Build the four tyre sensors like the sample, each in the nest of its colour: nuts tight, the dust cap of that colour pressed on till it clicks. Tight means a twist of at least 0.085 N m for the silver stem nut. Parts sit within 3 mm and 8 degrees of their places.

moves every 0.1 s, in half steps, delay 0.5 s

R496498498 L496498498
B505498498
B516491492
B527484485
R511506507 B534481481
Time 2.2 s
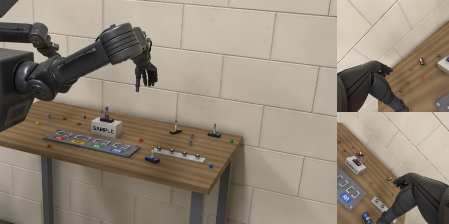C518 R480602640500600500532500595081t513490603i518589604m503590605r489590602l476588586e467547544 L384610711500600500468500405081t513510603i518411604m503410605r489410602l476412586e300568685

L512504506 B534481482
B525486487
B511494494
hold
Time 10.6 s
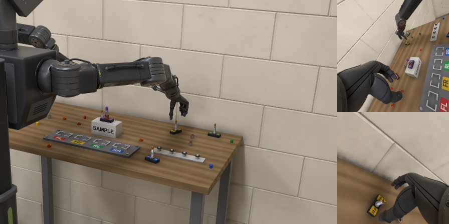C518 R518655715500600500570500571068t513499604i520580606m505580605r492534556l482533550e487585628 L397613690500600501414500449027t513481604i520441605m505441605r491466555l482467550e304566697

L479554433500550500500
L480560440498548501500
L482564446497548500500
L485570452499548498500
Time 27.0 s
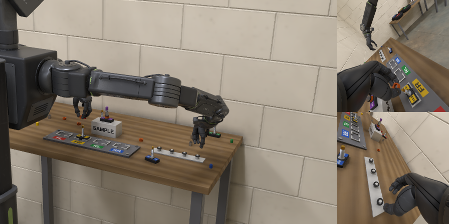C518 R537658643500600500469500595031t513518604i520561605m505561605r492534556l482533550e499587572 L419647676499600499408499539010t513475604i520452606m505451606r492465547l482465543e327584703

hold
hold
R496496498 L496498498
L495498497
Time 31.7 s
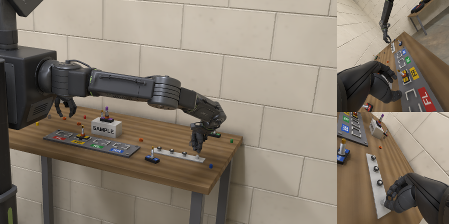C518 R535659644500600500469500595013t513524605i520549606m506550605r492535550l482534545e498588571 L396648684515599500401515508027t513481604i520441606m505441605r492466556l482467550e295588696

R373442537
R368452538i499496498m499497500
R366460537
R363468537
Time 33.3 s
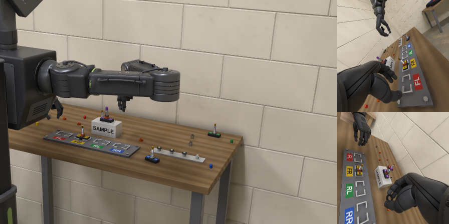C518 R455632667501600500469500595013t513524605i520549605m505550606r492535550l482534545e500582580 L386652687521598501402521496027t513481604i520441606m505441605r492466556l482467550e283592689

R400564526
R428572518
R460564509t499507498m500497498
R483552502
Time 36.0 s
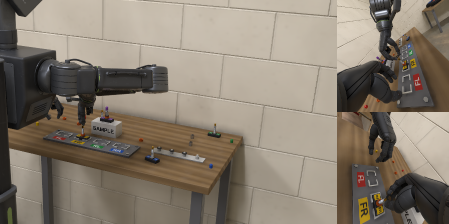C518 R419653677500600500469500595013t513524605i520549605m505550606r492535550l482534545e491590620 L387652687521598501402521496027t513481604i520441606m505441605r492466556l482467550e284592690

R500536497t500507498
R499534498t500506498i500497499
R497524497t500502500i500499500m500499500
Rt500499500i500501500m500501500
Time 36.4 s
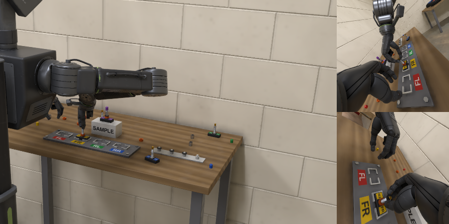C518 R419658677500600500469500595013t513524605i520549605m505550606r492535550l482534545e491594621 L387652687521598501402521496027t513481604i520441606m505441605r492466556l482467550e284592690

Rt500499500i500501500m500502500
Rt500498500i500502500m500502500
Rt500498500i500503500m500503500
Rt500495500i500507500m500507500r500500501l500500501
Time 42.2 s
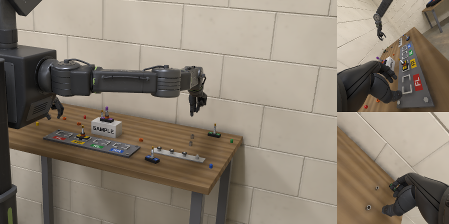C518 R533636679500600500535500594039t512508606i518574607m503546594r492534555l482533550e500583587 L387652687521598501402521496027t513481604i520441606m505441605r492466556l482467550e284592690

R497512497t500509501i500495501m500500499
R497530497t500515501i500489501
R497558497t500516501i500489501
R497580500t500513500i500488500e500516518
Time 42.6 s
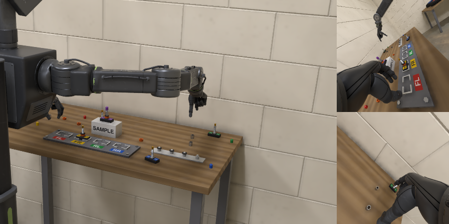C518 R533636679500600500535500594060t513490603i513589604m505536565r492534555l482533550e500583587 L387652687521598501402521496027t513481604i520441606m505441605r492466556l482467550e284592690

R497592500t500513500i500487500e498520523
R499590498t500513500i500487500e500524527
R497574497t500506500i500489500e497522518
R497554497i500495500e498516515
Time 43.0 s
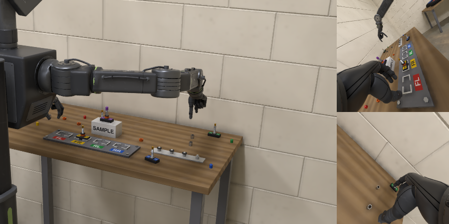C518 R533641679500600500535500594042t513503604i513579605m505536563r492534555l482533550e500584588 L387652687521598501402521496027t513481604i520441606m505441605r492466556l482467550e284592690

R497530497t500501500i500496500
Rt500499500i500498500
Rt500505499i500494499m500500498r500500499l500501499
Rt500501500i500499500m500501500r499500500l500500501
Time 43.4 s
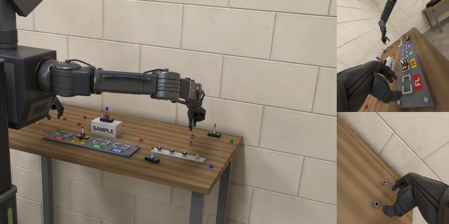C518 R533654679500600499535501594023t513516605i513565605m505536563r492534555l482533550e500587590 L387652687521598501402521496027t513481604i520441606m505441605r492466556l482467550e284592690

Rt500505499i500496499m500500499r500500499l500500499
Rt500500501i500502500m500500501r500500501l500500501
R496506498
R496522498i500502501
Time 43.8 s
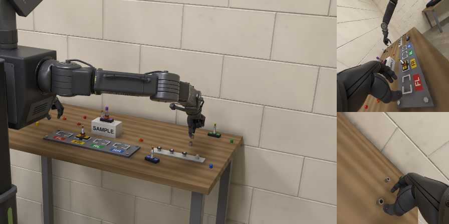C518 R533660679500600500535500594019t513517604i513560605m505536562r492534555l482533550e499589592 L387652687521598501402521496027t513481604i520441606m505441605r492466556l482467550e284592690

R493536498500498500500
R496542498
R496542498
R497536500
R496526498
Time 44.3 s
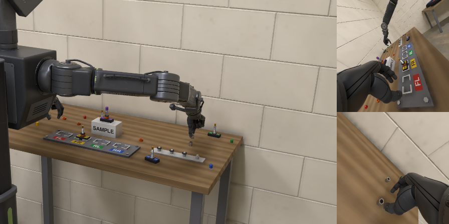C518 R533661679500600500535500594017t513519605i513560605m505536562r492534556l482533550e499589592 L387652687521598501402521496027t513481604i520441606m505441605r492466556l482467550e284592690

R497514497
hold
hold
Rt500507500i500494500
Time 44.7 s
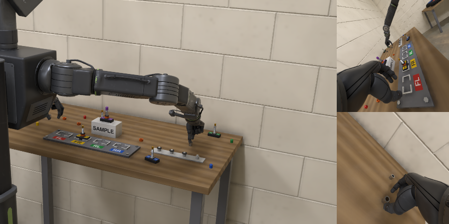C518 R532668679500600500534500594017t513519605i513561606m505536562r492534556l482533550e499592595 L387652687521598501402521496027t513481604i520441606m505441605r492466556l482467550e284592690

hold
Rt500507500i500494500
Rt500506500i500494500
Rt500506500i500494500
Rt500506500i500493500
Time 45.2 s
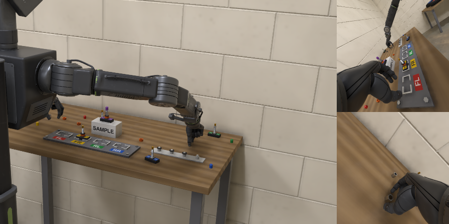C518 R532670679500600500534500594017t513519605i513561606m505536562r492534556l482533550e499593595 L387652687521598501402521496027t513481604i520441606m505441605r492466556l482467550e284592690

Rt500503499i500497499
Rt500508497i501493497m500500499r500500499l500500499
Rt501512495i502488495m500500497r500500497l500500498
Rt501514495i502487495l501500498
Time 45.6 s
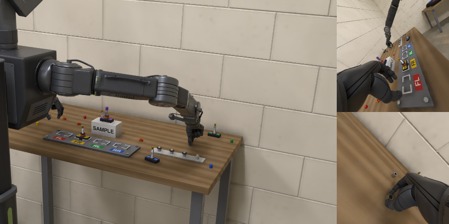C518 R532670679500600500534500594005t513527605i513553606m505536562r492534556l482533550e499593595 L387652687521598501402521496027t513481604i520441606m505441605r492466556l482467550e284592690

R497492500m500500497l501500498
R497480500m500500497r500500498l501501498
R496462498500498500500t502513496r500500498
R493444498500494500500
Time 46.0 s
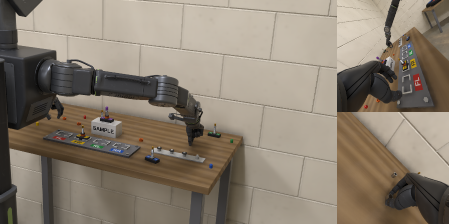C518 R532670679500600500534500594003t512529605i513551606m505536562r492534555l482533550e499593595 L387652687521598501402521496027t513481604i520441606m505441605r492466556l482467550e284592690

R480422499500490500500m500500497r500500498l500500498
R462402499500486500500
R436392497500482500500
R412392497500480500500m500500498r500500498l500500498
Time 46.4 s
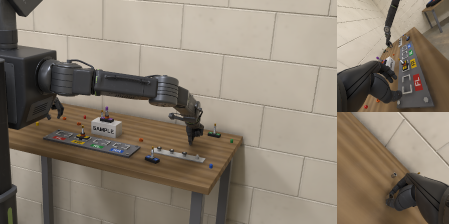C518 R532669679500600500534500594002t512529605i513551605m505537559r492534553l483533547e499593595 L387652687521598501402521496027t513481604i520441606m505441605r492466556l482467550e284592690

R392402498501478502500
R377418499500478503500e499474469 Le501500502
R367432499498478501500m500501499r500501499l500501499
R361444499498478501500
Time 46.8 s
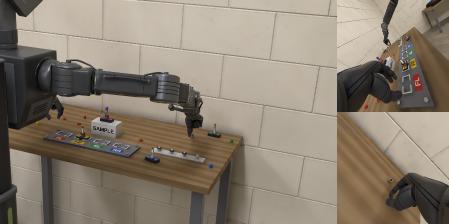C518 R529656679500600500528500596002t513529605i513551605m505537555r492534550l482534545e500588588 L387652687521598501402521496027t513481604i520441606m505441605r492466556l482467550e284592690

R357454497498478501500
R354462497500478503500
R351470497500478503500r499501499
R351478497500478503500
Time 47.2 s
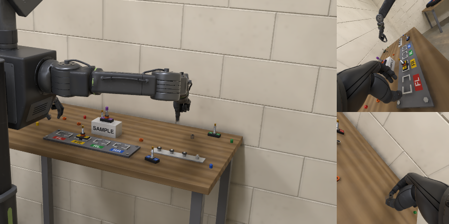C518 R514642679501600500518499598002t513529605i513551605m505537554r492534548l482534544e500585583 L387652687521598501402521496027t513481604i520441606m505441605r492466556l482467550e284592690

R350486498498478501500e502486538
R350494498498478501500e501486552
R350500498500478500500e497484566
R349506497501478502500
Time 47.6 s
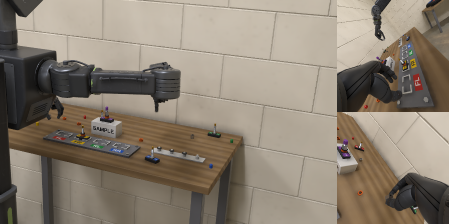C518 R489633678501600500505500600003t513529605i513551605m505538553r492535548l482535543e500582581 L387652687521598501402521496027t513481604i520441606m505441605r492466556l482467550e284592690

R350512495500478503500
R351520497500478503500
R357532497500478503500
R360546497501478502500
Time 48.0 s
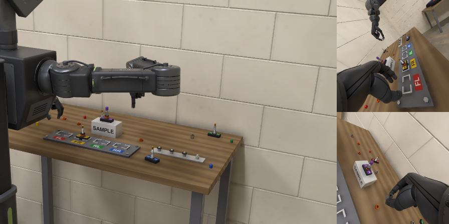C518 R464631678501600500493500600003t513529605i513551605m505538553r491535547l482535543e500580589 L387652687521598501402521496027t513481604i520441606m505441605r492466556l482467550e284592690

R378560497501478502500
R407572496501480502500e470538582 Le500500500
R438572496500484500500
R469562495
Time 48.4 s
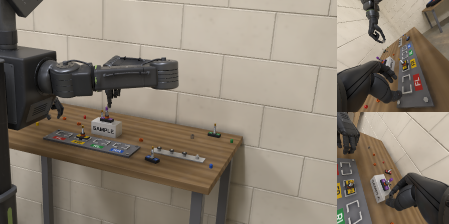C518 R443633678501600500482500598003t513529605i513551605m505538553r491535547l482535543e498579600 L387652687521598501402521496027t513481604i520441606m505441605r492466556l482467550e284592690

R488542495
R497524497
hold
hold
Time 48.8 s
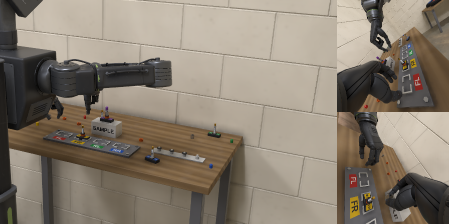C518 R422642678500600500470500595003t513529605i513551605m505538553r491535547l482535543e493584617 L387652687521598501402521496027t513481604i520441606m505441605r492466556l482467550e284592690

hold
hold
hold
R500498497
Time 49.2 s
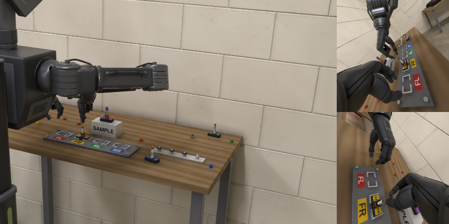C518 R418651677501600500466500594003t513529605i513551605m505538553r491535547l482535543e491589620 L387652687521598501402521496027t513481604i520441606m505441605r492466556l482467550e283592690

R502498496
hold
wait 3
Lt512495500i500492500m500496502r500500501
Lt533478493i502471497m500481503r499500514l500502504
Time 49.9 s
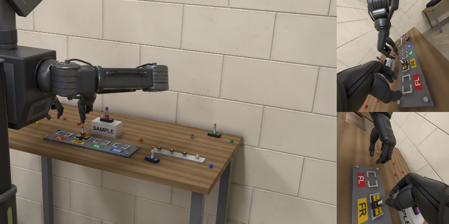C518 R419651677500600500466500594003t513529605i513551605m505538553r491535547l482535543e491589620 L387652687521598501402521496027t513481604i520441606m505441605r492466556l482467550e283592690

Lt542462481i502450485m500453497r496478541l497494524
Lt531450467i502453480m499443485r494434539l489465537
Lt503449462m498454479r494417514l481439523
Lt491466473i500488491m499479486r497436489l485440501
Lt490484488i500494494m499491492r500473485l496461486
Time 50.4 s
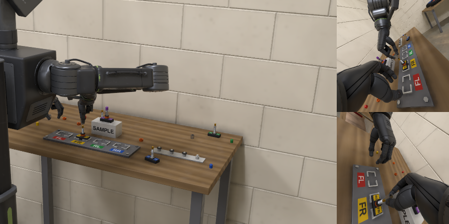C518 R419651677500600500466500594003t513529605i513551605m505538553r491535547l482535543e492589620 L387652687521598501402521496030t526475604i521431606m505435607r492467559l482468551e283592690

Lt493497500i501500500m500503503r500492493l499485490
Lt496506509i501507507m500542517r501517510l502501501
Lt491512514i502517513m500583500r504564510l506536513
Lt484517514i501520513m501581465r506584478l514565495
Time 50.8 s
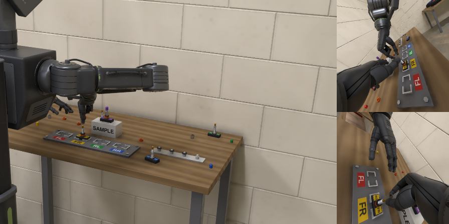C518 R419651677500600500466500594003t513529605i513551605m505538553r491535547l482535543e492589620 L387652687521598500402521496025t554418565i523384586m504377591r485389592l466414584e283592690

Lt481514508i501515508m502549451r505563454l514560468
Lt487509505i500509504r502524453l514531461
Lt495502499i500504501l506505474
Lt500502500i500502501m500500494l500500492
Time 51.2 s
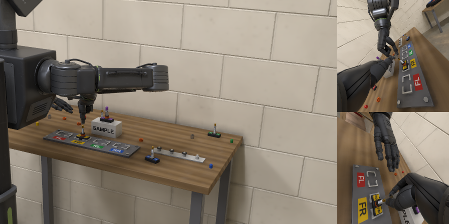C518 R419651677500600500466500594003t513529605i513551605m505538553r491535547l482535543e491589620 L387652687521598501402521496003t545419571i524390592m503418606r487406599l468410582e283592690

R502500499 L502500496t501502500m500499496l500500497
R502506499 L510508494
R502512496 L522518489l500500498
R502518496 L538530483500498500500t499501500
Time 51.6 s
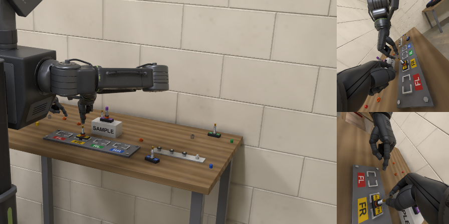C518 R419651677500600500466500594003t513529605i513551605m505538553r491535547l482535543e491589620 L387652687521598501402521496000t527433580i524407601m505467558r492468551l482469550e283592690

R502520496 L551542477
R500520497 L557552474
R500520497 L556556476
R499522498 L542556482502500499500
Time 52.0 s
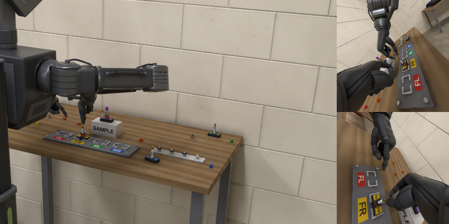C518 R419652677501600500466500594003t513529605i513551605m505538553r491535547l482535543e492589620 L388653686521598501402521496000t528434580i524407602m505466554r491468549l481469547e285594690

R499524498 L528554486
R499524498 L515544490
R500522497 L505534493
L502524496e507512499
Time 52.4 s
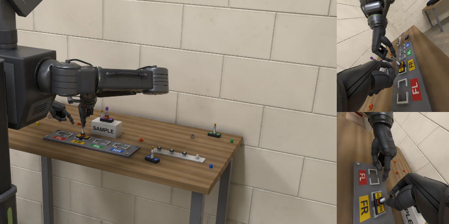C518 R419655677500600500466500594003t513529605i513551605m505538553r491535547l482535543e491591620 L396660683520598500402520495000t527435579i524407602m505466554r491468549l481469546e292600693

R500508497 L500516497e506506500
R499502498 L499510498e504500502
hold
Li500502501
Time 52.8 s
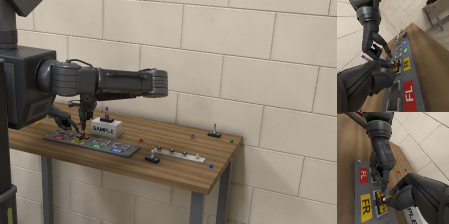C518 R419659677500600500466500594003t513529605i513551605m505538553r491535547l482535543e491594620 L401669681521598501402521495000t527435579i524407602m505466554r491468549l481469546e298610693

Li500503501
hold
Li500504501
Rt501506498i501494498m500500501r500500501l500500501
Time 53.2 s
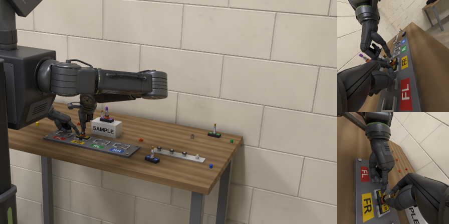C518 R419660677501600500466500594003t513529605i513551605m505538553r491535547l482535543e491595620 L401671681522598501402522495000t527435579i524406601m505466554r491468549l481469546e298610693

Rt500496500i500504500m500500502 Li500504502
Rt499495500i501505500r500499502l500499502
Rt495497500i505503500m500500502r500499502
Rt491501500i508499500m500500502l501499502 Li500505502
Rt490504500i510496500r500500502
Rt493506500i506494500m500500502
Rt500508500i500493499l500500501 Li499506502
Rt507511499i495489497
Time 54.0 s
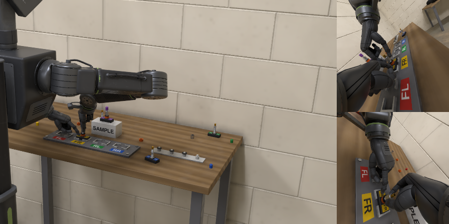C518 R419660677501600500466500594008t512526605i514554605m505538555r491535549l482534544e491595620 L401671681522598501403522495000t527435579i524406601m505466554r491468549l481469546e298610693

Rt511513498i495487496r500500501 Li499506502
Rt511508498i496491497m500500501
Li500506502
Rt511508498i496491496
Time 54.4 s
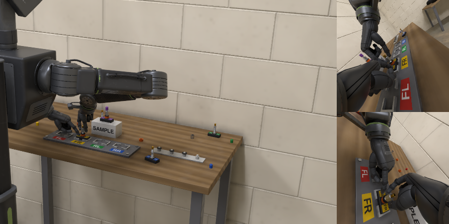C518 R419660677500600500466500594002t502529605i524550605m505538557r492534551l482534546e491595620 L401671681522598501403522495000t527435579i525406601m505466554r491468549l481469546e298610693

Rt510509497i496490496 Li500507502
Rt509511496i496489495
Rt509512495l501500501
Ri498488495 Li499507502
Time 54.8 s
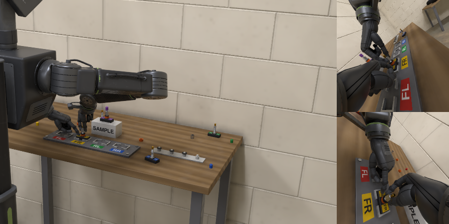C518 R419660677500600500466500594000t506533605i521548606m505538558r492534552l482534547e491595620 L401670681522598501403522495000t527435579i524407602m505466554r491468549l481469546e298610693

Rt507514495
Li499507503
Rt502499500i499501500
Rt502496500i499504500
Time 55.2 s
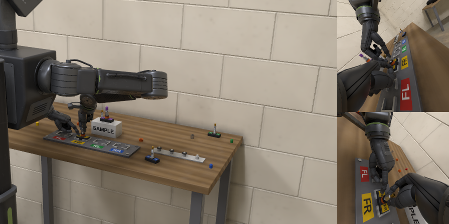C518 R419660677500600500466500594001t509530605i517549606m505538558r492534552l482534547e491595620 L401670681522598501403522495000t527435579i525407601m505466554r491468549l481469546e298610693

Rt501496500i499505500
Rt498497500i502503500
Rt492500500i506500500
Rt489503500i510497500
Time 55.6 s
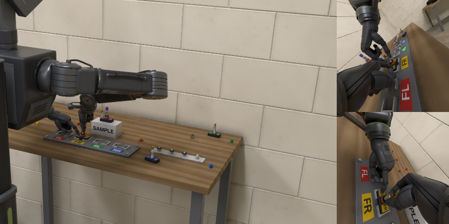C518 R419660677500600500466500594003t512529605i514550605m505538559r492534552l482534547e491595620 L401670681522598501403522495000t527435579i524407602m505466554r491468549l481469546e298610693

Rt490505500i509495500
Rt497507499i504493499
Rt505511499i498490498
Rt510513498i494487496
